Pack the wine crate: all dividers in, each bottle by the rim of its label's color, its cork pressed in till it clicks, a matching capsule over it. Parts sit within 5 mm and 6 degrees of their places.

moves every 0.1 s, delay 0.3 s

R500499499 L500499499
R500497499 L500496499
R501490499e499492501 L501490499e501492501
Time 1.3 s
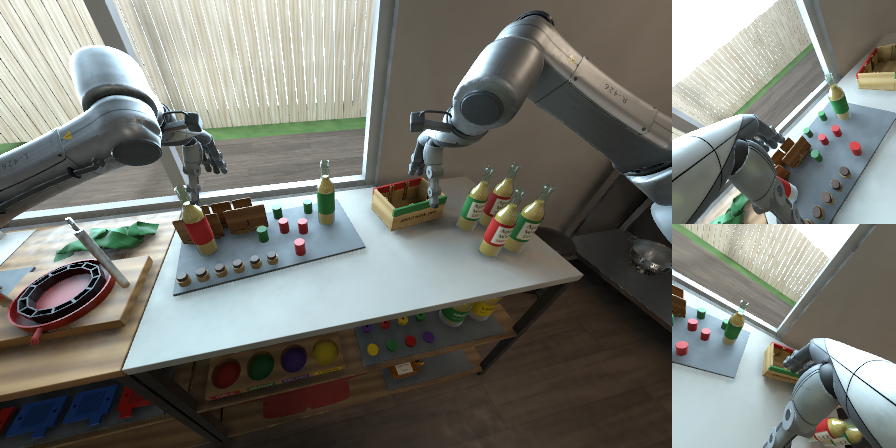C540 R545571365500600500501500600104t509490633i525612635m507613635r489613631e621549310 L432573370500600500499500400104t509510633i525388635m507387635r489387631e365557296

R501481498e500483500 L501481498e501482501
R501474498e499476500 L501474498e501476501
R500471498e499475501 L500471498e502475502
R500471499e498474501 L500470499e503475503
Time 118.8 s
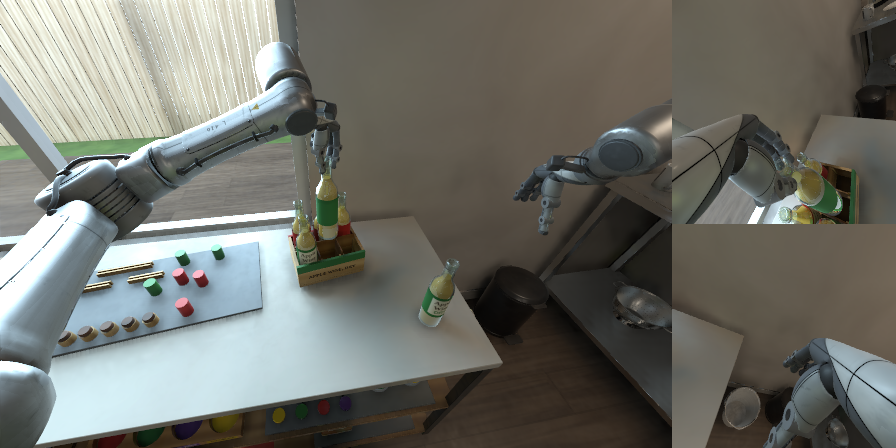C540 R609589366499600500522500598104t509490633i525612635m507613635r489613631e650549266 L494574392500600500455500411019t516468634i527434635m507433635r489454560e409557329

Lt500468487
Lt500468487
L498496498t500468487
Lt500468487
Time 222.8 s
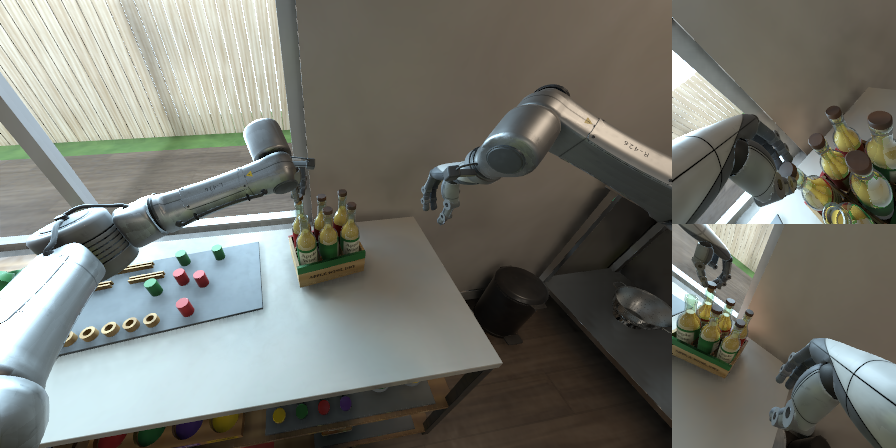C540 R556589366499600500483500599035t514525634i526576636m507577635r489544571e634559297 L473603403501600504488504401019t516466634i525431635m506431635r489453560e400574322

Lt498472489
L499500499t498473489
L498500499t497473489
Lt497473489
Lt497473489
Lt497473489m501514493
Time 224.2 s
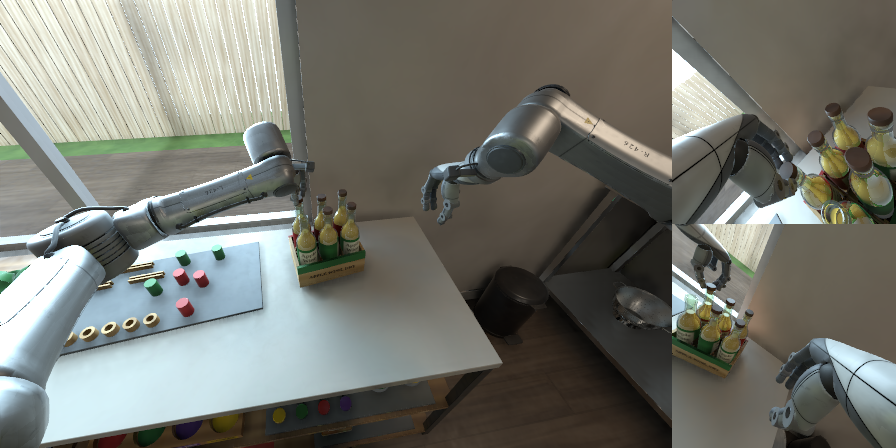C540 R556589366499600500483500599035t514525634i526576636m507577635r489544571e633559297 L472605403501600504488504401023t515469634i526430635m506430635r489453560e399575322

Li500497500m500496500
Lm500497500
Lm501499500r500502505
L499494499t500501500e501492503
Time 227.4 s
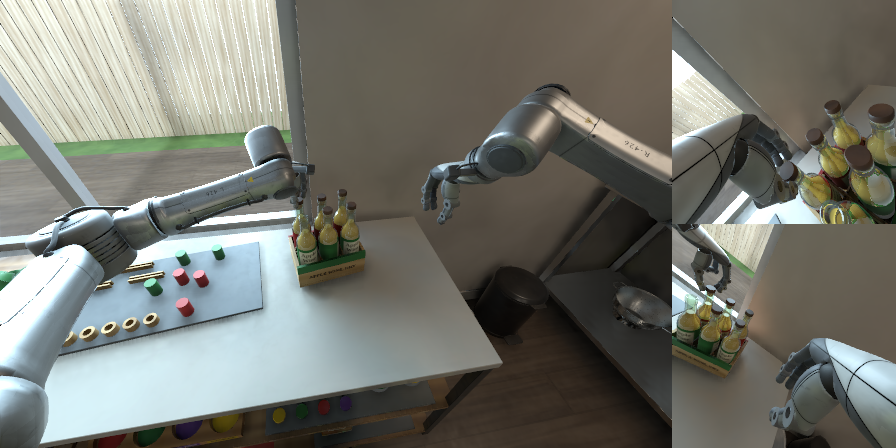C540 R556589366499600500483500599035t514525634i526576636m507577635r489544571e634559297 L472607403500600504488504401030t515472635i526426635m507426635r489457571e399575322

Lt501494500
Lt500500499i500505500m500505500
Lt501493498i499502499m499502499
Lt502481494i499507498m499507497r500500498
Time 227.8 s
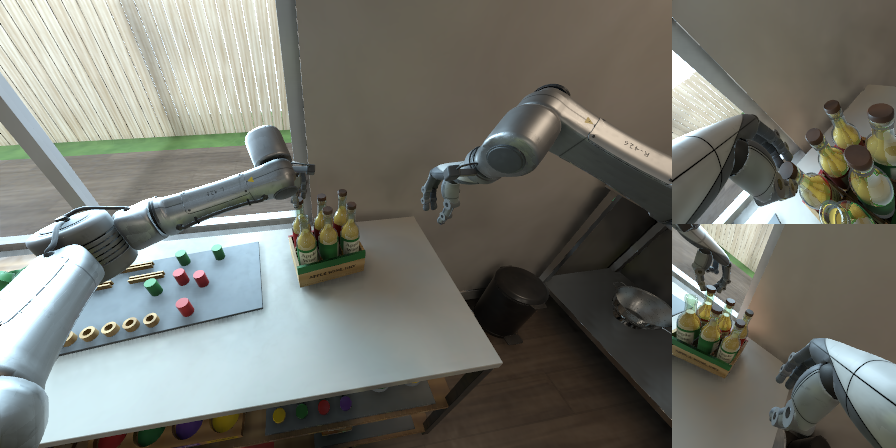C540 R556589366499600500483500599035t514525634i526576636m507577635r489544571e633559297 L472607403500600503488503401025t515470635i526428635m507429635r489457571e399575322

Lt503469489i498512496m499511495r500500497
Lt504468487i498515495m500513494r500500497
Lt503470488r500500497
Lt503470489r500500497
L499498499t503471489m499514494r500500497
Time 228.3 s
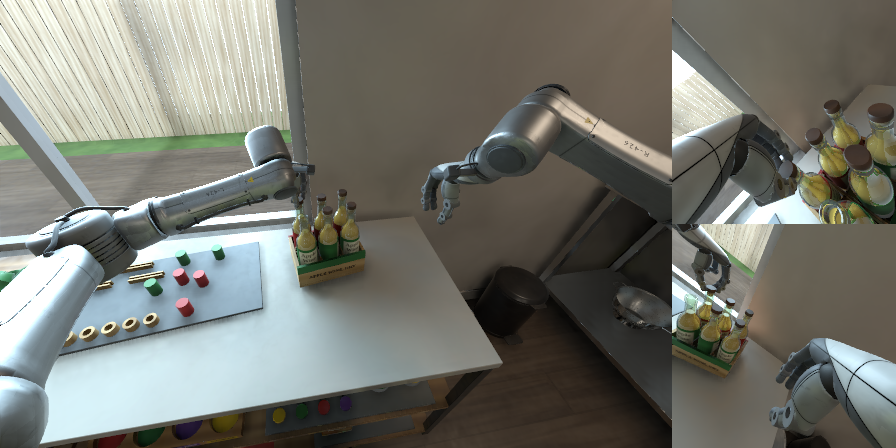C540 R556589366499600500483500599035t514525634i526576636m507577635r489544571e633559297 L472607403500600503488503401020t516467634i526430635m506431635r489457569e399575322

L499496499t503470488r500500497
Lt503471488r500499497
Lt503471488r500499497
Lt503471488
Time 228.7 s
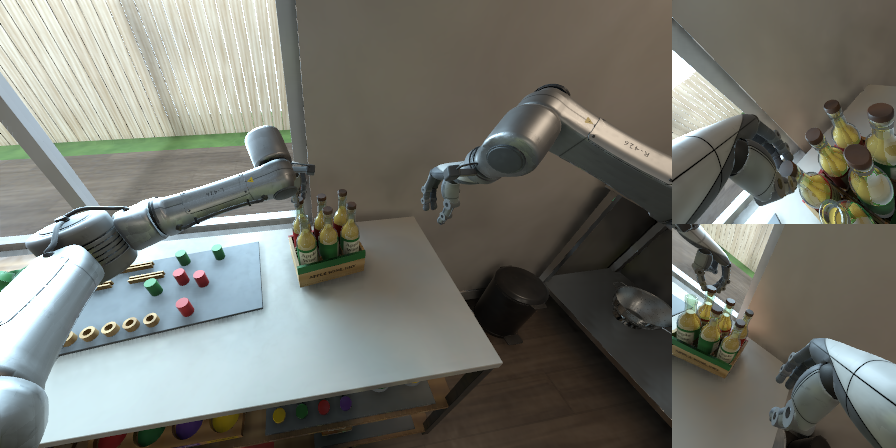C540 R556589366499600500483500599035t514525634i526576636m507577635r489544571e633559297 L472607403500600503488503401019t516466634i526430635m507431635r489457566e399575322

Lt503471488r500499498
Lt502471488
Lt501485496i498508498m500507498
L500498499t500501500i500501500m500501500r500501501
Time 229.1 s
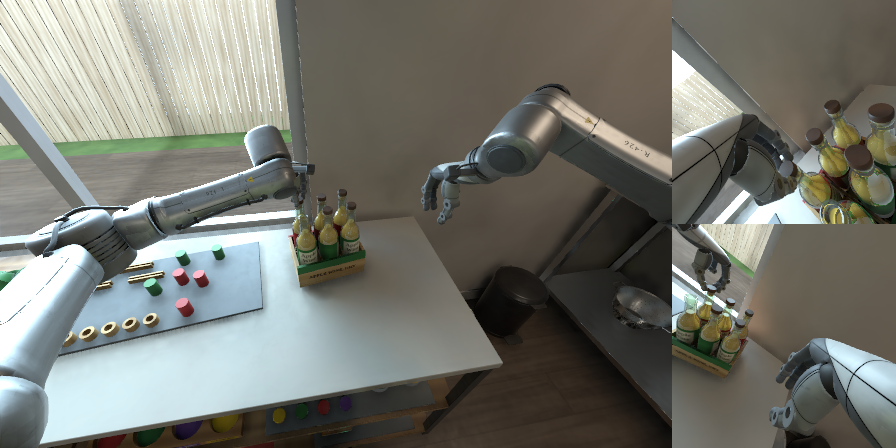C540 R556589366499600500483500599035t514525634i526576636m507577635r489544571e634559297 L472607403500600503488503401019t516466634i526430635m507431635r489456562e399574322

L500499499i500499500m500499500
hold
Lt500499500i500499500m500499500
Lt500500499i500499500m500499500
Lt499504500i500495500m500495500
Lt499506500i500495500m500494500r500501505
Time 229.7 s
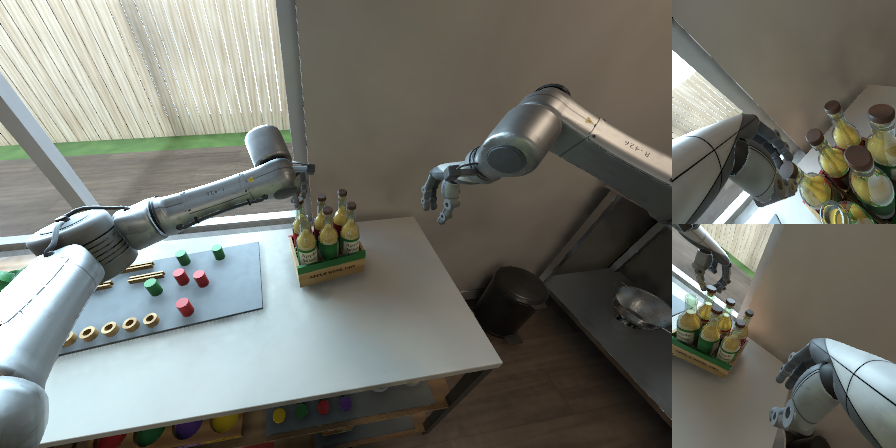C540 R556589366499600500483500599035t514525634i526576636m507577635r489544571e634559297 L472607403500600504488504401024t515469634i526429636m507430635r489456562e399575322

Lt499506500i499497500m500496500r500501506
L499499498t500502500i499501500m501500500r500501506
L499491498t500502500i499498500m500498500r500500505
L498482498500499500500t499503500i500495500m500495500
L488479493500495500500i500495500
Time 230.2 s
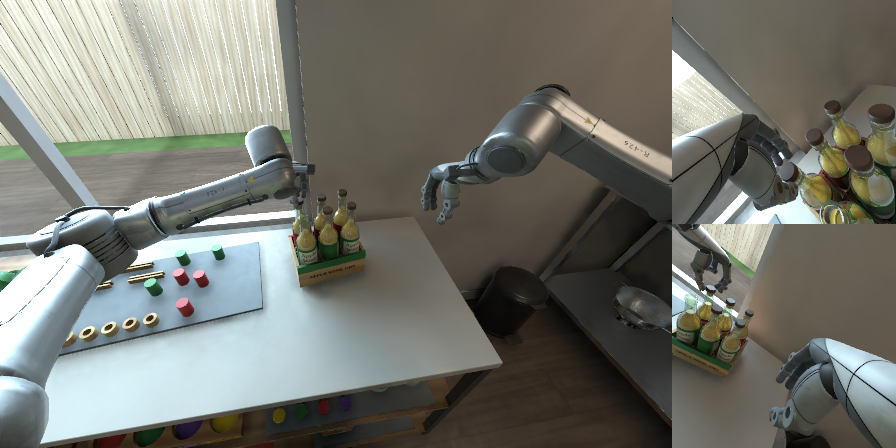C540 R556589366499600500483500599035t514525634i526576636m507577635r489544571e633559297 L472607403500600503488504401034t514475634i526424636m507424635r489457566e399575322

L474483487500490500500
L460494481500488500500
L452506477500488500500
L448514475499488500500
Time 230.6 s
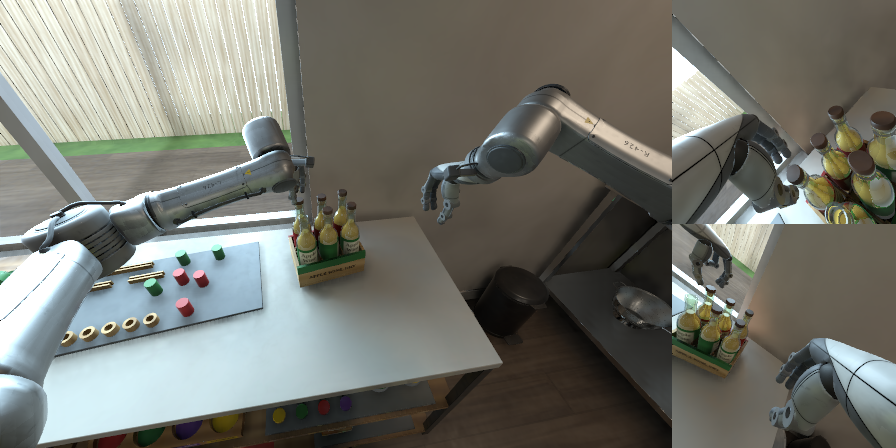C540 R556589366499600500483500599035t514525634i526576636m507577635r489544571e633559297 L471601402500600504491504400041t514478634i526420636m507420635r489457571e398572322

L448516475499488500500
L449516475499488501500e467505471
L449516474499488501500e467502469
L449515474500488501500e468501467
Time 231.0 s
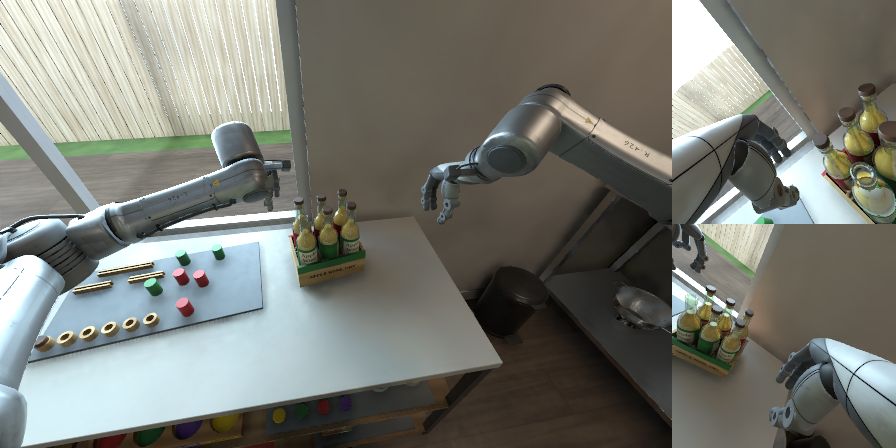C540 R556589366499600500483500599035t514525634i526576636m507577635r489544571e634559297 L453602394500600504508504400043t514478634i525420636m507420635r489457571e385574314

L449515475500488500500
L449516475499488500500
L450516475499489500500
L450516475499489501500
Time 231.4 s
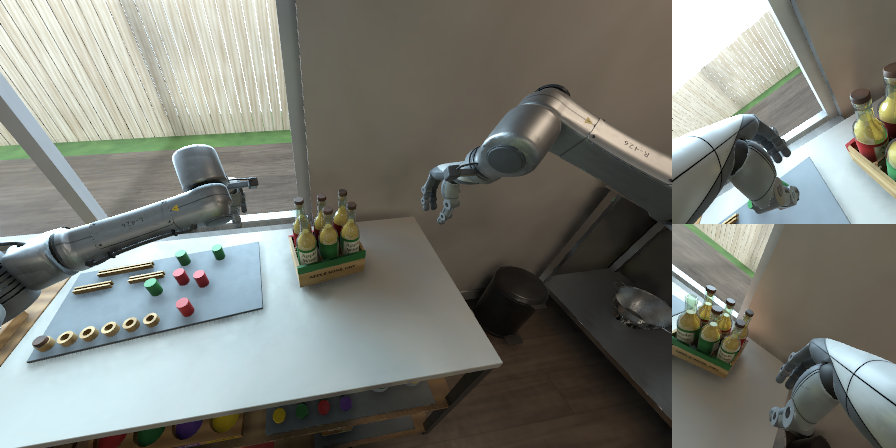C540 R556589366499600500483500599035t514525634i526576636m507577635r489544571e634559297 L433609384499600504525504403043t514478634i525420636m507419635r489457571e371576300

L450515475500488501500e478493465
L450515475500488500500e480489466
L450514475500488500500
L450514475499488500500
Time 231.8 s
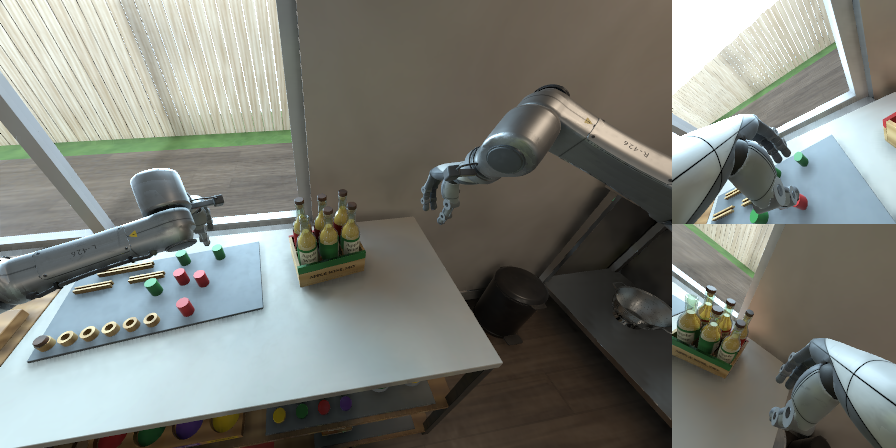C540 R556589366499600500483500599035t514525634i526576636m507577635r489544571e634559297 L412616374499600503540504408043t514478634i525420636m507419635r489457571e360575285

L450515475499488501500
L451515476500489501500
L451515476500489501500
L451514475500488500500e492483474
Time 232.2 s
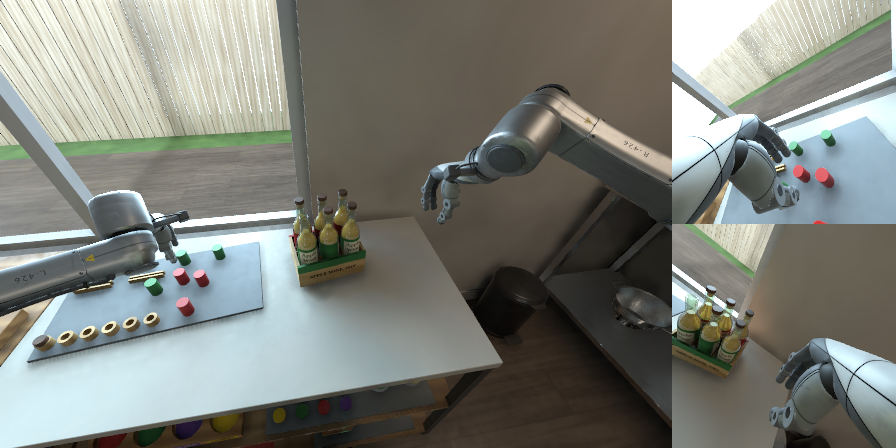C540 R556589366499600500483500599035t514525634i526576636m507577635r489544571e634559297 L391622365499600503555503417043t514478634i525420636m507419635r489457571e352570269

L451514475500488500500e493480475
L450514475500488500500
L451515475500488501500
L451514475500488501500
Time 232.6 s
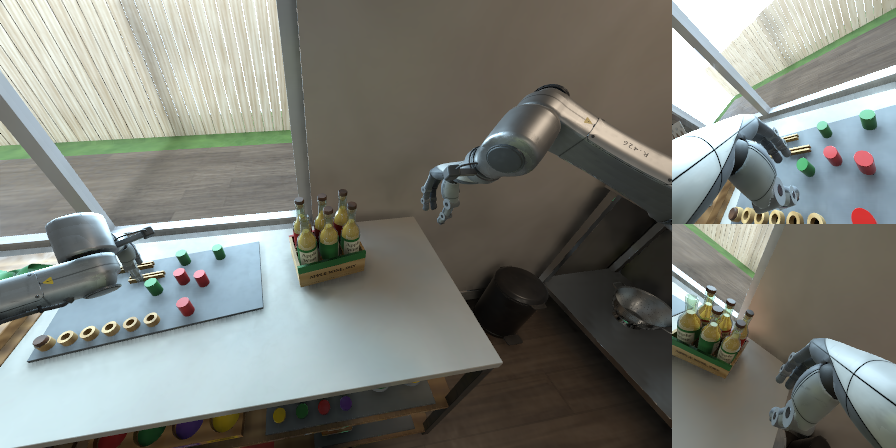C540 R556589366499600500483500599035t514525634i526576636m507577635r489544571e634559297 L371629355498600502568503427043t514478634i525420636m507419635r489457571e347563256

L451515475500488500500
L450514475500488500500
L450514475500488501500
L451514475500489501500
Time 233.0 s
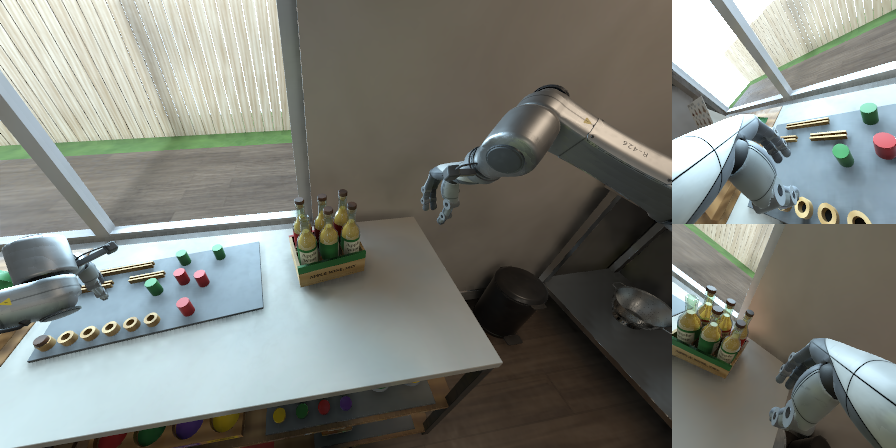C540 R556589366499600500483500599035t514525634i526576636m507577635r489544571e634559297 L350635345497600502579503439043t514478634i525420636m507419635r489457571e345556247

L452514475500489501500e500498495
L454516476500488501500e500504498
L458519478500489501500
L472521485500493500500
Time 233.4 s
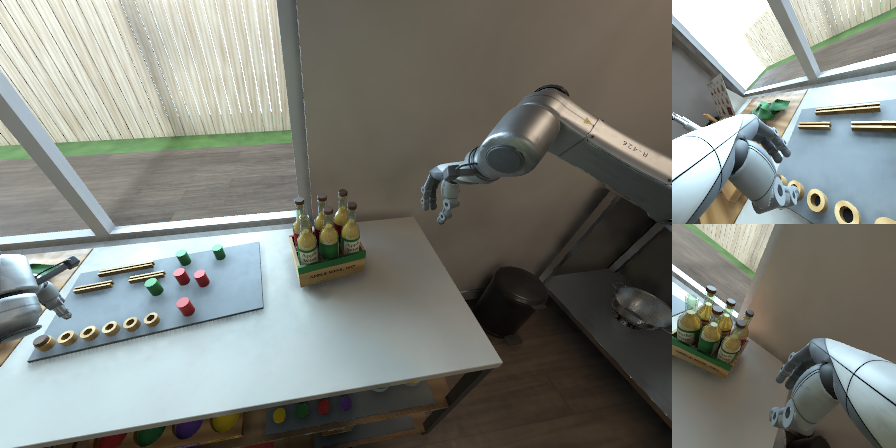C540 R556589366499600500483500599035t514525634i526576636m507577635r489544571e634559297 L329641335497600501588503453043t514478634i525420636m507419635r489457571e345551242

L486521491
L496513497500499501500
hold
L502499499
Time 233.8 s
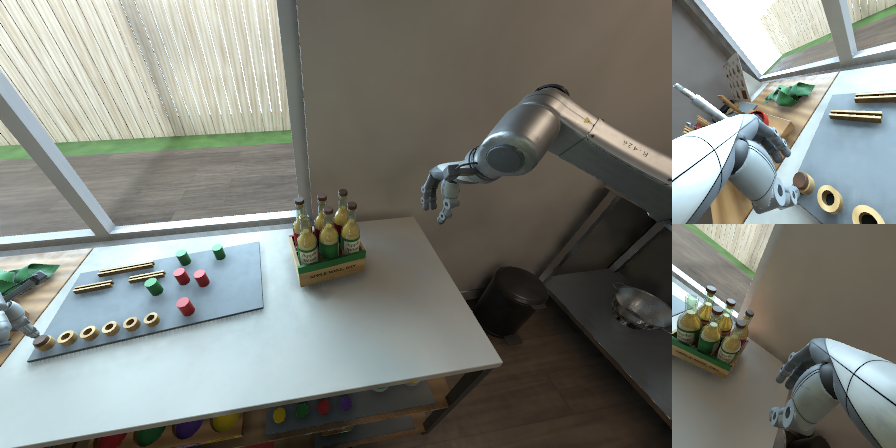C540 R556589366500600500483500599035t514525634i526576636m507577635r489544571e634559298 L312649327498600501594503466043t514478634i525420636m507419635r489457571e345554241

hold
hold
hold
L502499500
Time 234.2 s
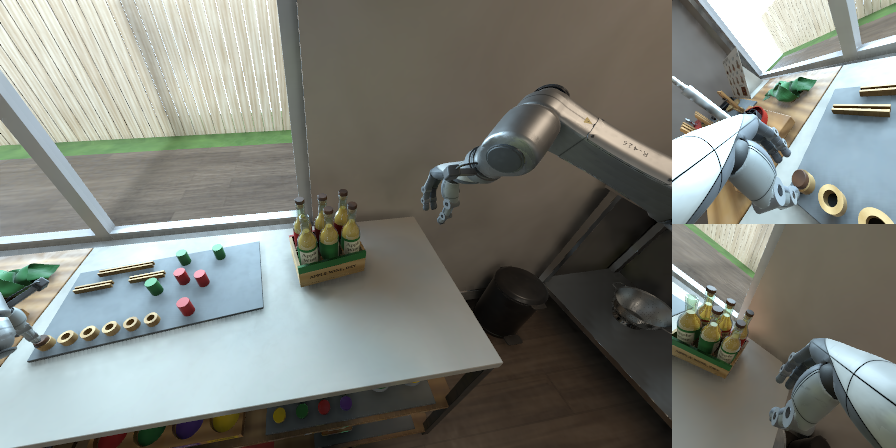C540 R557589366500600500483500599035t514525634i526576636m507577635r489544571e634559297 L311653327497600501594503467043t514478634i525420636m507419635r489457571e345557241

hold
L502498500
hold
hold
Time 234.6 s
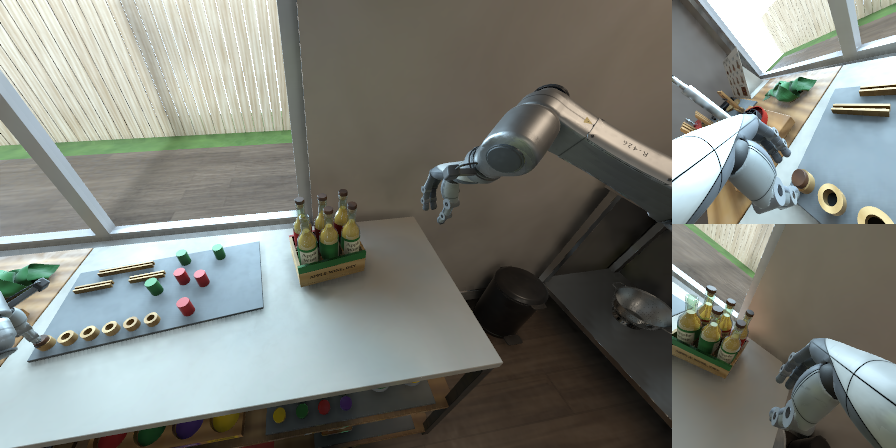C540 R556589366500600500483500599035t514525634i526576636m507577635r489544571e634559298 L311653327497600501594503467043t514478634i525420636m507419635r489457571e345557241

hold
L501507499t501496500i500503500m500503500
L501515499t501494500i500505500m500505500
L501519499i500505500m500505500
L501516499t501496500i500506500m500505500
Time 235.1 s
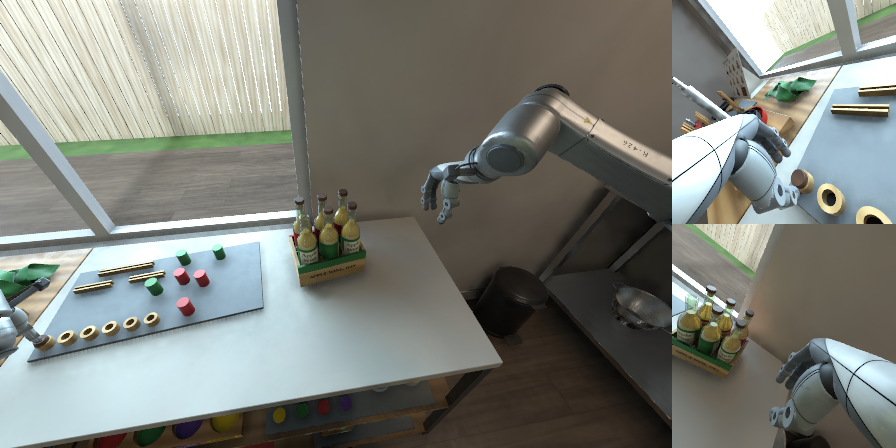C540 R556589366500600500483500599035t514525634i526576636m507577635r489544571e634559298 L311653327497600501594503467043t514478634i525420636m507420635r489457571e345557241

L501510499t501496500i500506500m500505500
Li500506500m500505500
Lt501496500i500506500m500505500
Lt501496500i500506500m500505500
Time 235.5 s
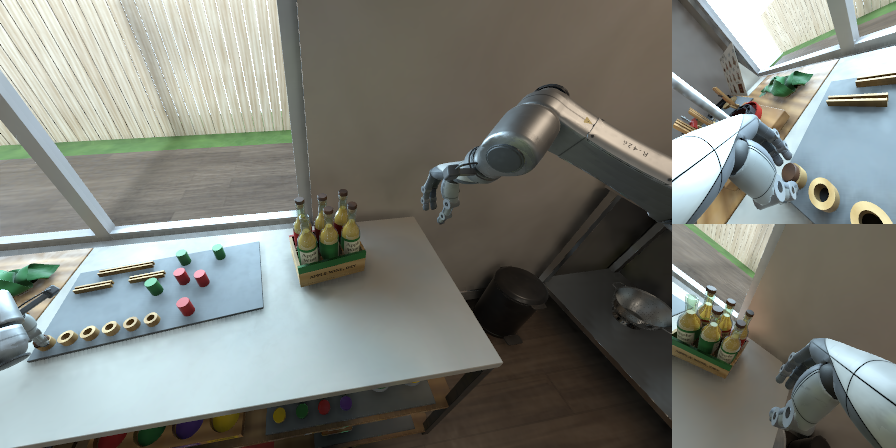C540 R556589366500600500483500599035t514525634i526576636m507577635r489544571e634559297 L312661327497600501594503467030t515472634i525427636m507426635r489457571e345564241

Lt500501500i500501500m500505500
Lt500498499i500503499m500501499
Lt501486496i499508497m500505497r500500499
Lt503475492i498513496m499510495r500500497
